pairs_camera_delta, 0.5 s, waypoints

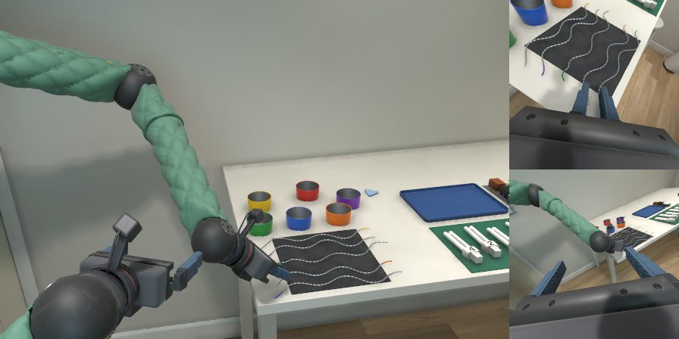R -144 128 719, 23 -15 96, 97 10 -22, 110. L 57 226 1067, 66 42 62, 53 33 -78, 20. Camera 1467, -3 -91 -41

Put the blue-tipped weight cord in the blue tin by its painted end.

R: position x=+0 y=+0 z=-1 rotation rx=+0.0 ry=+0.0 rz=-0.1 | L: position x=-8 y=+25 z=-32 rotation rx=-0.1 ry=-0.6 rz=-0.3
